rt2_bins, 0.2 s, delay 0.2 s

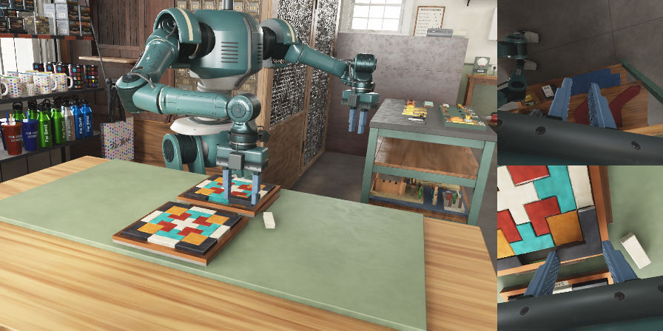R 516 -313 51, 1 1 -100, 88 47 1, 59. L 433 239 144, 0 1 -100, 100 0 0, 24. Base. Camera 1211 -902 403, -72 63 -29, 65 76 5

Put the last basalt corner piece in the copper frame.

0 128 128 127 128 128 128 84 128 128 128 128 128 128 200 128 128 128
